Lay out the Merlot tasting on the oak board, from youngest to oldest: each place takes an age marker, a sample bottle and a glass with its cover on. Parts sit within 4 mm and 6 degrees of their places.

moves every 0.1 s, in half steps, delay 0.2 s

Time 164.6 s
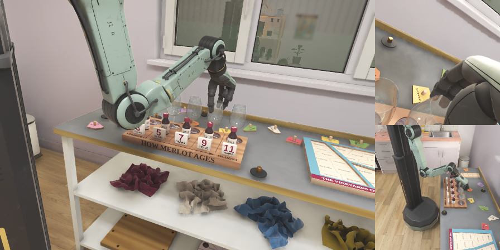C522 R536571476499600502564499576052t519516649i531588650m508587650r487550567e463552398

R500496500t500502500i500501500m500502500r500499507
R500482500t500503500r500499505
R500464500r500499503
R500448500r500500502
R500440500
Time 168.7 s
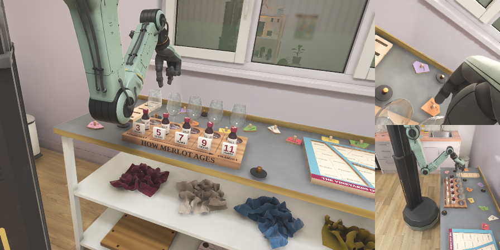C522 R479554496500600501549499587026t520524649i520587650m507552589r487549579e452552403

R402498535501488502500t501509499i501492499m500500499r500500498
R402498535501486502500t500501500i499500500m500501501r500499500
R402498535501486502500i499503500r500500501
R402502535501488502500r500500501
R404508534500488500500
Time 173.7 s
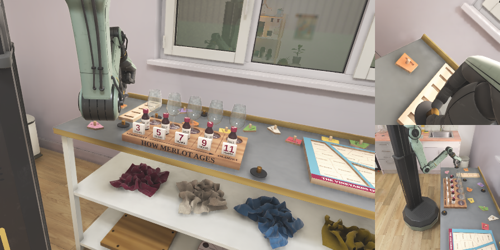C522 R435569511499600501517499599001t519543648i522573650m508554576r487551567e445552405

R584436473
R588442471
R591458470
R589474471
R561484479
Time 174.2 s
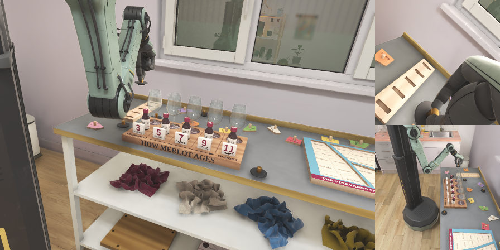C522 R457552503499600501517499599001t519543648i522573650m508554576r487551567e450551408

R526492490
R506510498
R500524500
R500530500
R500526500
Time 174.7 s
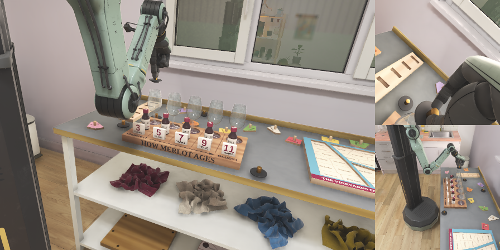C522 R471549499500600500517500599001t519543648i522573650m508554576r487551567e454551408

R500514500
R500504500
hold
hold
R500506500t503510497
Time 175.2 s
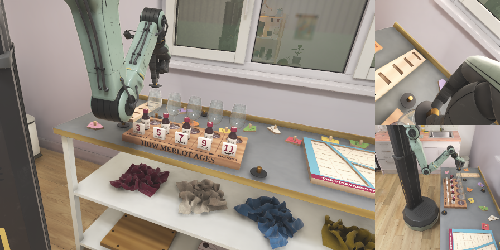C522 R471554499500600500517500599001t519543648i522573650m508554576r487551567e453552405

R501514502
R501516502
R500516500502500499500
R499516496506500500500
R498512494510500498500
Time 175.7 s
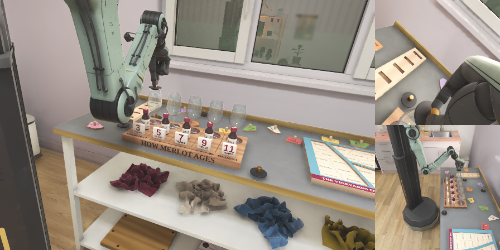C522 R471556499500600500517500599001t520543648i522573650m508554576r487551567e453552403

hold
R499502498504500499500
hold
hold
R500498500t502508498i501491498
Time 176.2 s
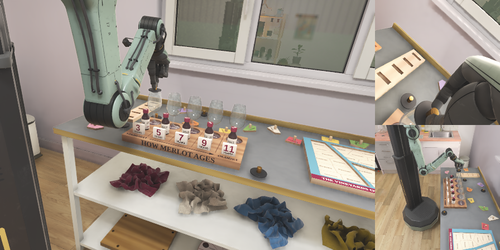C522 R471559498501600505517495598001t520543648i522573650m508554576r487551567e451553397

Rt500503499i500497499
Rt500499500i500501500
hold
R500498500i500501500
R500496500t500499500
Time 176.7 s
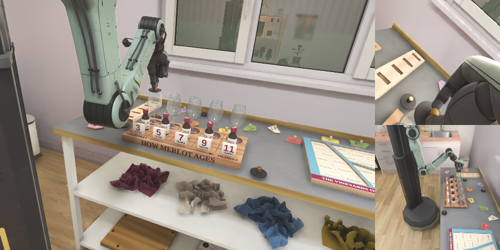C522 R471559498501600505517494598003t520542648i521574650m508554576r487551567e451553397

Rt500497500i499503500
Rt500495500i499504500
Rt500495500m500500502r500499503
Rt500495500i500501500m500498508r500497507
R500498500m500499505r500497508
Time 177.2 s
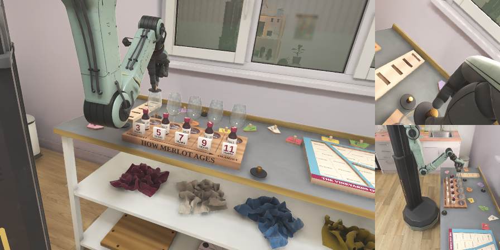C522 R471558498501600506517494598008t520539648i521578650m508554576r487551567e451553398

R500484500t500495500i500503500m500499508r500499507
R500470500t500493500i499505500m500500506r500500505
R494468500498500501500i499505500m499500506r500500504
R482476498
R454502498498500501500m500500502
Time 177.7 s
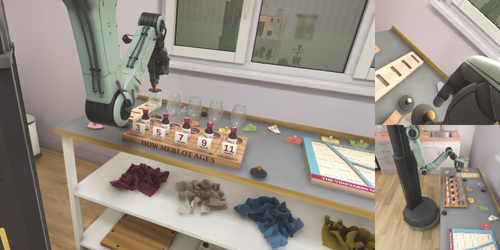C522 R471555498501600506517494598017t520531648i520582650m508552586r487548577e452553400

R426530496
R415548496498500501500
R419556494496500501500
R428562495
R435568497498500501500
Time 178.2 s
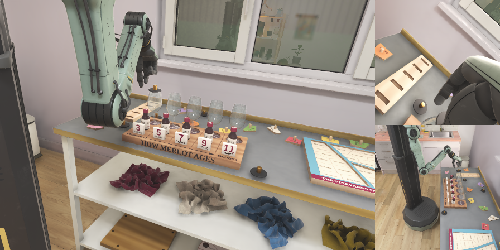C522 R456558498501600504517496598022t520528648i520585650m508552589r487548580e449554397

R444578498498500501500
R456582497498500501500
R471576498499500503500
R484568497
R494550500
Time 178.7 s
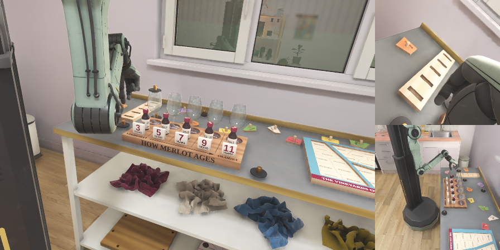C522 R439578497501600501517499598022t520528648i520585650m508552589r487548580e447554387

R498532501500500500500
R500516500
hold
hold
hold
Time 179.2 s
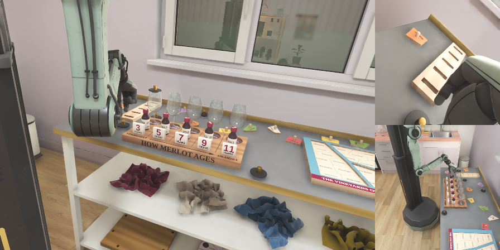C522 R436590496500600500517500598022t520528648i520585650m508552589r487548580e448554383

hold
R499514498t500503500i500496500
R499530498t500504500i500494500
R499540498t500504500i501494500
R500540500t500504500i501494500
R500534500i501494500
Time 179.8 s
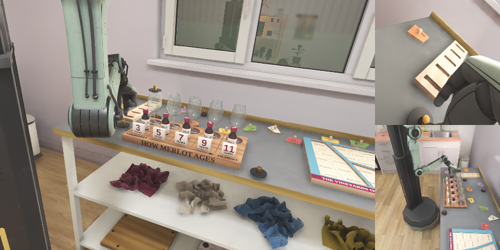C522 R436595496500600500517500598017t520531648i520581650m508552589r487548580e448554382

R500522500t499503500i500494500
R502510499t499503500i500494500
Rt500504500i501494500
R500500500t501504500i501494500
Rt500504500i501494500
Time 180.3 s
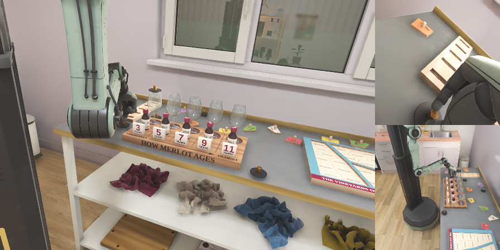C522 R437601496500600500517500598007t519536648i521572651m508552589r487548580e448554381

Rt500502500i500497499
Rt501507498i501493497m500500498r500500498
Rt501512496i502488495m500499496r500500496
Rt501512496
R500498500t501513497i502487496m500500496r500500496
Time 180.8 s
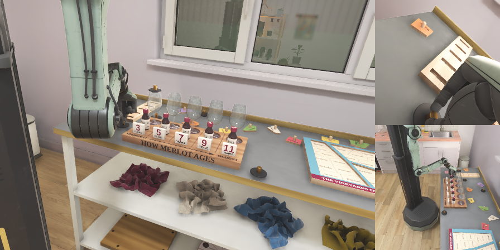C522 R437601496500600500517500598003t519538649i522568650m508552588r487548578e448554381

R500486500m500500496r500500497
R500472500m500500496r500500497
R500454500m500500496r500501497
R500438500
R500420500m500500496r500501497
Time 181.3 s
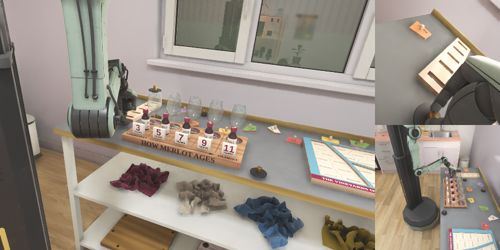C522 R437597496500600500517500598002t519538649i522568650m508552582r487548573e448554381

R500416500
Rm500501497r500501498
R500500500
R500510500t502512496m500502499r500502499
R502492499
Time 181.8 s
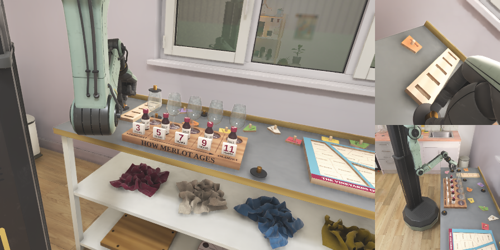C522 R437581496500600500517500598003t519538649i522568651m508553577r487550569e447554386

R506450498
R509412496
R518398491
R530400484
R548416474
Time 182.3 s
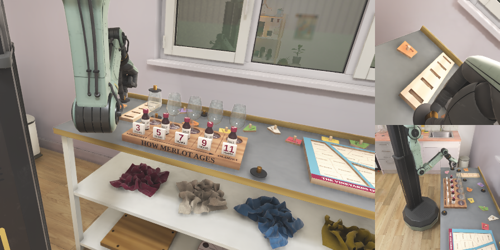C522 R438569495500600501517499598003t519538648i522568650m508554576r487552568e447554389

R566434465
R584458462
R596478464
R602488477497500499500
R605490495
